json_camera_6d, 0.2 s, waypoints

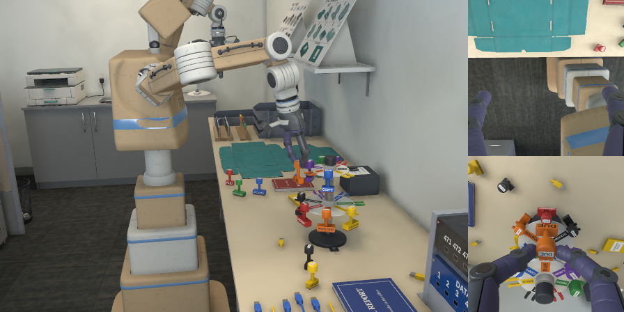R 174 13 1218, 22 91 36, -38 -26 89, 18, tips 0 -17 146, 0 17 146. L -61 -346 1878, 2 95 30, 12 29 -95, 126, tips 0 75 146, 0 -74 147. Base. Camera 635, -3 -96 -29
{"right": {"position": [0.174, 0.013, 1.218], "rotation": [-0.897, 0.333, -0.291, -0.383, -0.259, 0.887], "gripper": 0.018, "thumb": [0.000, -0.017, 0.146], "index": [0.000, 0.017, 0.146]}, "left": {"position": [-0.061, -0.346, 1.878], "rotation": [0.992, -0.059, 0.108, 0.121, 0.291, -0.949], "gripper": 0.126, "thumb": [0.000, 0.075, 0.146], "index": [0.000, -0.074, 0.147]}, "base": [0.000, 0.000, 0.000]}

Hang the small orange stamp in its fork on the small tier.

{"right": {"position": [0.178, 0.016, 1.222], "rotation": [-0.897, 0.332, -0.290, -0.383, -0.259, 0.887], "gripper": 0.003, "thumb": [0.000, -0.010, 0.142], "index": [0.000, 0.005, 0.142]}, "left": {"position": [-0.061, -0.346, 1.879], "rotation": [0.992, -0.059, 0.108, 0.121, 0.290, -0.949], "gripper": 0.126, "thumb": [0.000, 0.075, 0.146], "index": [0.000, -0.074, 0.147]}, "base": [0.000, 0.000, 0.000]}
